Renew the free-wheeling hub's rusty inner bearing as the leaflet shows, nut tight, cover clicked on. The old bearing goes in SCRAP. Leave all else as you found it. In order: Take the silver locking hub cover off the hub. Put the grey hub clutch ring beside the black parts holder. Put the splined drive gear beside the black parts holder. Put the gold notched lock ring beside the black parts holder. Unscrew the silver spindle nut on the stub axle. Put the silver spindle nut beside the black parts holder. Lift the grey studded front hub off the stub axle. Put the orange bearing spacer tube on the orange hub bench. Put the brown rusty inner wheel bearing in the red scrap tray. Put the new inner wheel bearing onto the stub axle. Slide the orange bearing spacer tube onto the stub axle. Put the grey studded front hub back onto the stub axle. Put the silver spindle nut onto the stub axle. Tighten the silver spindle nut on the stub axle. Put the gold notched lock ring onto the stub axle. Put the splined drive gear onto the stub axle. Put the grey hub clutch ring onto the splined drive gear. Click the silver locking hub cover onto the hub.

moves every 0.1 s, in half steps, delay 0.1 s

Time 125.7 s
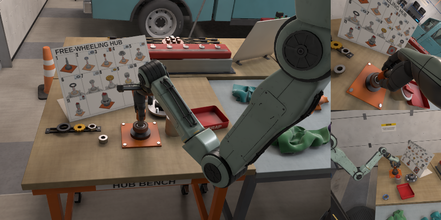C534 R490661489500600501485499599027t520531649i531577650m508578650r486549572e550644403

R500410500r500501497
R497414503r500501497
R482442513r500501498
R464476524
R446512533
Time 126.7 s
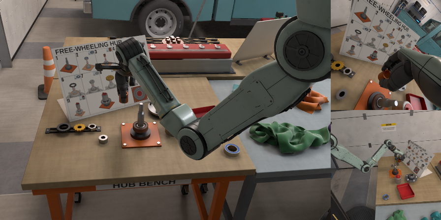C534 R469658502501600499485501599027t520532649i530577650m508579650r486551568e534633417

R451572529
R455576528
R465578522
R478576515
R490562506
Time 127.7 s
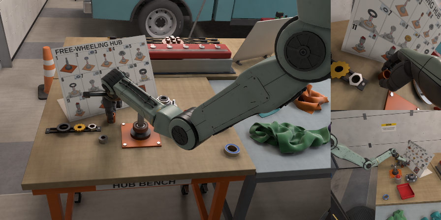C534 R458687509500600500485500599027t520532649i530577650m508579650r486551568e529629420

hold
Rt500510498i499495498m500494498r500501500
R500498500t500503499i500498499m500498499
Rt500499500i500501500m500501500r500499500
Rr500499500
Ri500501500m500501500
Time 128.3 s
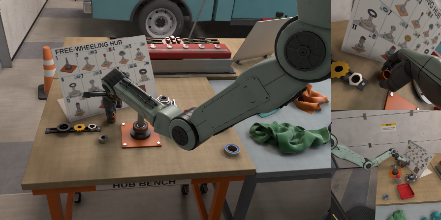C534 R458687510500600500485500599030t519530649i531578650m508580650r486551568e529629420

Rt500499500i500501500m500501500
Rt500497500i500504500m500503500
R500494500t500493500i500509500m500507500r500499503
R500468500m500507500r500499506
R501438497t500501500i500501500m500501500r500498509
R514418491t500500499i500501500m500501499r500499507
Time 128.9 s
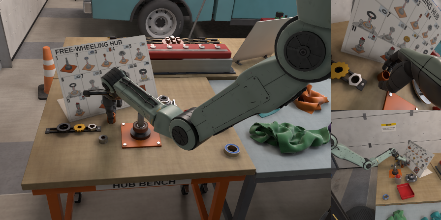C534 R458683510500600500485500599043t519524649i531586650m508586650r486550571e529629420

R527412481t500497500i500504500m500504499r500499505
R543416473t500492500i500509500m500508500r500500503
R556422466t500489500i500510500m500511500
R564432461t500489500i500510500m500511500
R567440457t500493500i500507500
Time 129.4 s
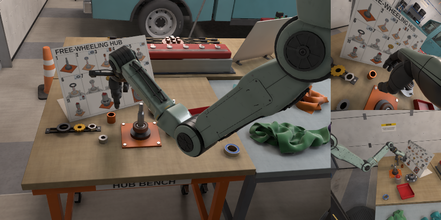C534 R469658503499600501485499599059t519517649i531595650m508595650r486548579e536635415

R572448453
R574460453
R567486457
R554516467
R530550482
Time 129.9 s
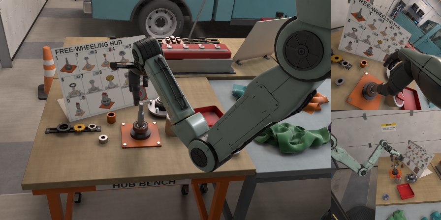C534 R488649490499600501485499599070t519512649i531600650m508601650r486548579e546641407

R509576495
R500588500
R500586500
R500580500
R502570499t500504500i500499500m500498500
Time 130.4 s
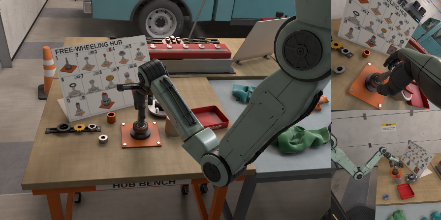C534 R490668489500600500485500599070t519512649i531600650m508601650r486548579e552644401

R500548500t500507500i500495500m500495500
R500526500500502500500t500507500
R500512500i500495500m500495500
Rt500499500i500495500m500495500
Ri500495500m500495500
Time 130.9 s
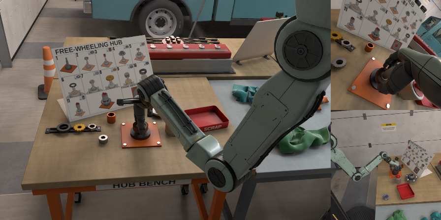C534 R490680489501600500486500599059t519517649i531595650m508595650r486548579e554645398

R500500500501498502500i500495500m500495500
Ri500494500m500495500
Ri500499500m501500500
Rt500507499i500497499m500498499r500500499
R499500498t501514499i499495499m500495499r500500497
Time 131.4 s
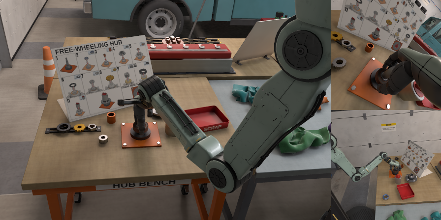C534 R490679489500600500485500599056t519515649i531590650m508591650r486548579e555645398

Rt501518498i499492498m500492498r500500496
R500494500i499491499m500492498
R500486500t501517498i499490499m500490498r500500497
R500460500r500500497
R500434500r500501497
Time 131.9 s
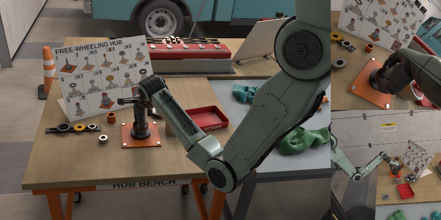C534 R490676489500600500485500599053t519518649i531590650m508590650r486549574e554645399

R500416500i499490498r500501497
R500406500r500501497
R501402502
R505410502499498498500r500501497
R528434511499492498500
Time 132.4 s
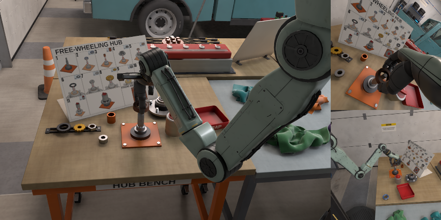C534 R491651489500600501485499599052t519518649i531589650m508590650r486550570e547642406

R553462521499484498500
R573486528498476501500t502518498r500501499
R586502534498470501500
R585514532500468500500
R577516528500466500500
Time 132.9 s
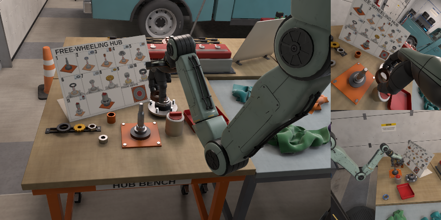C534 R510648497500600500461500592052t519518649i531589650m508589650r486551568e557643410

R570518527500466500500
R568520526502468499500
R568522526502468499500
R568524526500468500500
R566526526500468500500
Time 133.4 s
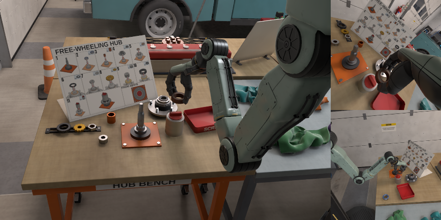C534 R527653503500600500436500577052t520518649i531589650m508589650r486551568e564643412

R565528524499468498500
R566530526499468498500
R568536526500468500500
R570542527500468500500
R570550527500468500500
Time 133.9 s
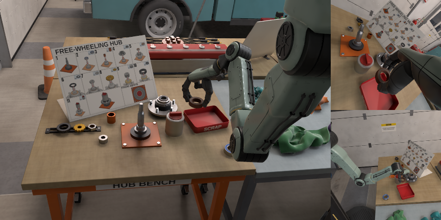C534 R548664512500600500413500550052t520518649i531589650m508589650r486551568e574639421

R555556522500474500500
R537556514499482498500
R517534506501492497500
R504508500502498499500
hold
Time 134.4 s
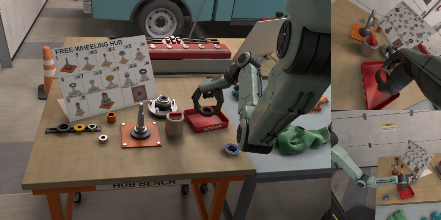C534 R557675515500600500407500537052t520517649i531589650m508589650r486551568e578637426

hold
R498520501
R498542501
R499550498
R500544500
